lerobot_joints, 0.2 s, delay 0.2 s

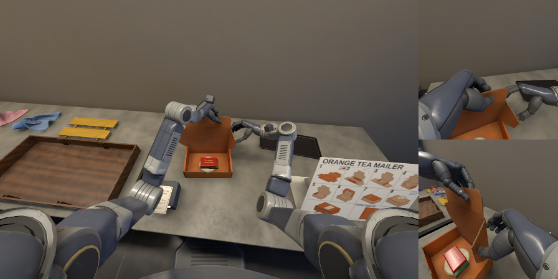R joints 4 30 18 72 55 -87 -28, 559 -122 987, -12 71 -69, 90 37 22, 48, tips 15 15 125, 21 78 125, 4 78 125, -13 78 122, -28 80 109. L joints -1 37 -21 89 26 -71 41, 576 -48 1075, 2 -64 -77, -100 2 -4, 0, tips 16 -41 124, 20 -54 125, 5 -53 125, -12 -52 122, -27 -51 109. Torso joints 670. Base. Head 0 52. Camera 110 -1 1525, 62 0 -78, 0 -100 0
{"right_j1.pos": 3.6, "right_j2.pos": 29.9, "right_j3.pos": 18.0, "right_j4.pos": 72.2, "right_j5.pos": 55.2, "right_j6.pos": -86.7, "right_j7.pos": -27.6, "right_grip.pos": 50, "right_thumb_x.pos": 14.5, "right_thumb_y.pos": 14.8, "right_thumb_z.pos": 125.0, "right_index_x.pos": 20.7, "right_index_y.pos": 77.9, "right_index_z.pos": 125.4, "right_middle_x.pos": 4.3, "right_middle_y.pos": 78.1, "right_middle_z.pos": 125.0, "right_ring_x.pos": -12.9, "right_ring_y.pos": 77.8, "right_ring_z.pos": 121.8, "right_little_x.pos": -27.9, "right_little_y.pos": 79.9, "right_little_z.pos": 109.3, "left_j1.pos": -1.5, "left_j2.pos": 37.1, "left_j3.pos": -21.2, "left_j4.pos": 89.3, "left_j5.pos": 26.4, "left_j6.pos": -70.6, "left_j7.pos": 40.8, "left_grip.pos": 0, "left_thumb_x.pos": 15.9, "left_thumb_y.pos": -40.6, "left_thumb_z.pos": 124.1, "left_index_x.pos": 20.4, "left_index_y.pos": -53.6, "left_index_z.pos": 125.2, "left_middle_x.pos": 4.8, "left_middle_y.pos": -52.8, "left_middle_z.pos": 125.0, "left_ring_x.pos": -12.4, "left_ring_y.pos": -51.5, "left_ring_z.pos": 121.5, "left_little_x.pos": -27.4, "left_little_y.pos": -51.1, "left_little_z.pos": 109.1, "t1.pos": 669.8, "forward.pos": 0.0, "left.pos": 0.0, "turn_left.pos": 0.0, "pan.pos": 0.0, "tilt.pos": 51.5}

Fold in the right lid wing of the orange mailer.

{"right_j1.pos": 0.1, "right_j2.pos": 32.0, "right_j3.pos": 15.4, "right_j4.pos": 87.9, "right_j5.pos": 40.6, "right_j6.pos": -87.2, "right_j7.pos": -0.1, "right_grip.pos": 50, "right_thumb_x.pos": 15.5, "right_thumb_y.pos": 15.8, "right_thumb_z.pos": 124.0, "right_index_x.pos": 20.6, "right_index_y.pos": 77.4, "right_index_z.pos": 125.0, "right_middle_x.pos": 4.3, "right_middle_y.pos": 77.3, "right_middle_z.pos": 125.4, "right_ring_x.pos": -12.8, "right_ring_y.pos": 78.0, "right_ring_z.pos": 121.8, "right_little_x.pos": -27.9, "right_little_y.pos": 80.0, "right_little_z.pos": 109.3, "left_j1.pos": -1.6, "left_j2.pos": 37.0, "left_j3.pos": -21.3, "left_j4.pos": 89.2, "left_j5.pos": 26.1, "left_j6.pos": -70.6, "left_j7.pos": 41.2, "left_grip.pos": 9, "left_thumb_x.pos": 16.1, "left_thumb_y.pos": -34.5, "left_thumb_z.pos": 124.4, "left_index_x.pos": 20.6, "left_index_y.pos": -60.8, "left_index_z.pos": 125.4, "left_middle_x.pos": 4.8, "left_middle_y.pos": -59.9, "left_middle_z.pos": 125.1, "left_ring_x.pos": -12.2, "left_ring_y.pos": -59.8, "left_ring_z.pos": 121.7, "left_little_x.pos": -27.4, "left_little_y.pos": -57.8, "left_little_z.pos": 108.9, "t1.pos": 669.8, "forward.pos": 0.0, "left.pos": 0.0, "turn_left.pos": 0.0, "pan.pos": 0.0, "tilt.pos": 51.5}
